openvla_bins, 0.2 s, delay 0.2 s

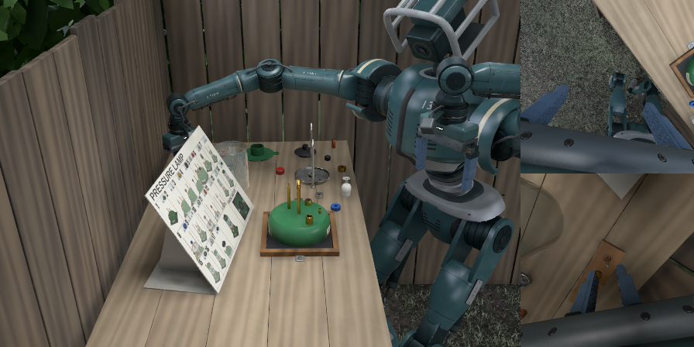R -243 -22 1837, 4 89 45, -71 34 -61, 28. L 377 0 1184, 4 89 45, -54 -36 76, 110. Base. Camera 881, -4 -89 -45

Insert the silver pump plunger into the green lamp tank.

128 135 132 128 128 128 35 128 128 128 128 128 128 255 128 128 128
